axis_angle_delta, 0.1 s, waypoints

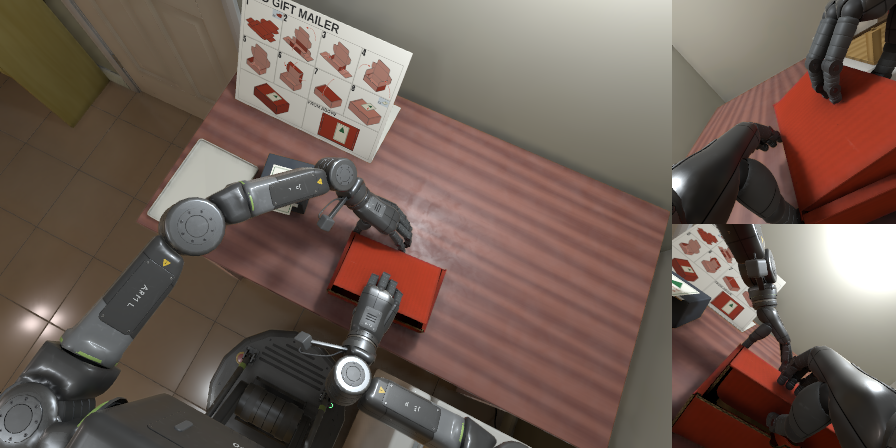R 413 -128 995, 46 2 -89, 89 4 46, 38, tips 14 17 125, 21 68 125, 4 71 125, -13 67 122, -28 65 109. L 538 -96 942, -17 -19 -97, -8 98 -18, 96, tips 15 12 123, 21 -105 124, 4 -106 125, -12 -107 122, -28 -105 102. Base. Camera 273 -99 1870, 26 12 -96, 44 -90 1

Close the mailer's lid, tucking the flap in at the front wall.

right position: -0.4 0.0 -0.6; rotation: 0.00 1.00 0.00 3.8; gripper: 4.0; thumb: 0.0 -0.2 0.0; index: 0.0 0.2 0.0; middle: 0.0 0.1 0.1; ring: 0.0 0.1 0.0; little: 0.0 0.1 0.0
left position: -0.1 0.0 0.0; rotation: 0.38 -0.87 0.30 0.4; thumb: 0.1 -0.1 0.1; index: 0.1 0.3 0.1; middle: 0.0 0.0 0.0; ring: 0.0 0.0 -0.1; little: 0.0 0.0 0.0
base: 0.0 0.0 0.0
